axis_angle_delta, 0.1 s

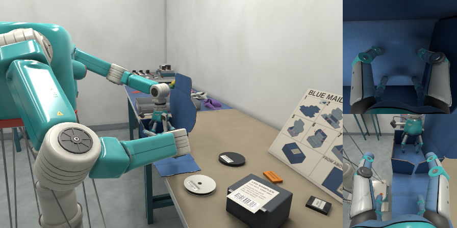R 390 -220 884, 9 90 -42, 68 -36 -63, 126, tips 0 -73 123, 72 0 123, 0 73 123, -73 0 123. L 472 29 815, 0 -1 -100, -63 78 0, 86, tips 0 50 123, 50 0 123, 0 -50 123, -50 0 123. Base. Camera 155 -936 1229, 34 89 -29, 93 -36 0

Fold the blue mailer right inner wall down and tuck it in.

right position: -4.7 -3.9 -0.1; rotation: -0.96 -0.28 0.01 1.8; thumb: 0.0 0.0 -0.1; index: 0.0 0.0 0.1; middle: 0.0 0.0 0.0; ring: -0.1 0.0 -0.1
left position: -0.1 0.1 -1.1; rotation: 0.92 -0.06 0.39 0.6; gripper: 8.6; thumb: 0.0 0.0 0.0; index: -0.1 0.0 0.1; middle: 0.0 0.0 0.0; ring: 0.1 0.0 0.1
base: 0.0 0.0 0.0
